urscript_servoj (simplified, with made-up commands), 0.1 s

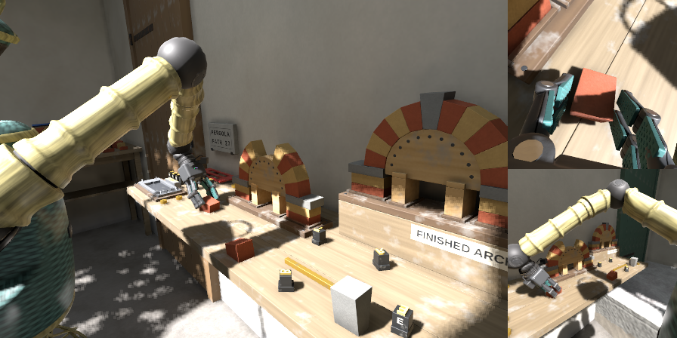R joints 124 -7 60 98 -69 -87 -22, 618 167 886, 20 -50 -84, -93 -38 0, 61. Torso joints 511. Camera 297 -892 1246, 43 87 -23, 89 -46 -7
servoj([2.1598, -0.1244, 1.0450, 1.7134, -1.2085, -1.5104, -0.3914])
rq_move(117)
set_torso([0.511])

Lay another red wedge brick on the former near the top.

servoj([2.1570, -0.1239, 1.0438, 1.7157, -1.2129, -1.5061, -0.3882])
set_torso([0.510])
